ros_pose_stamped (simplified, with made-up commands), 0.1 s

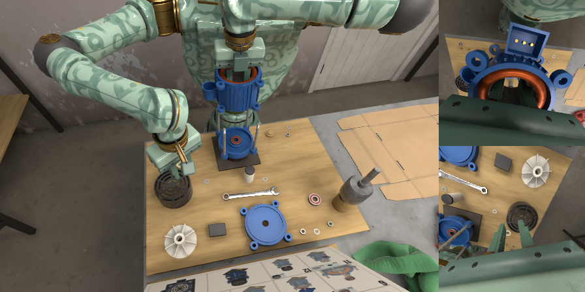R 501 -197 979, 0 0 -100, 60 -80 0, 27. L 315 -39 1076, 1 1 -100, 1 100 1, 29. Base. Camera 800 -112 1483, -59 2 -81, 7 100 -2
right_pose: {position: {x: 0.5011, y: -0.1965, z: 0.9790}, orientation: {x: -0.948, y: -0.318, z: 0.000, w: 0.000}}
right_gripper: {position: 0.0268}
left_pose: {position: {x: 0.3147, y: -0.0394, z: 1.0761}, orientation: {x: 0.005, y: 1.000, z: 0.003, w: 0.003}}
left_gripper: {position: 0.0291}
base: {forward: 0.0000, left: 0.0000, turn_left: 0.000}

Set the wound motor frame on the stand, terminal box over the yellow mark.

right_pose: {position: {x: 0.5001, y: -0.1961, z: 0.9797}, orientation: {x: -0.948, y: -0.318, z: 0.000, w: 0.000}}
left_pose: {position: {x: 0.3102, y: -0.0455, z: 1.0807}, orientation: {x: -0.051, y: 0.999, z: -0.002, w: 0.000}}
left_gripper: {position: 0.0425}
base: {forward: 0.0001, left: -0.0001, turn_left: 0.000}
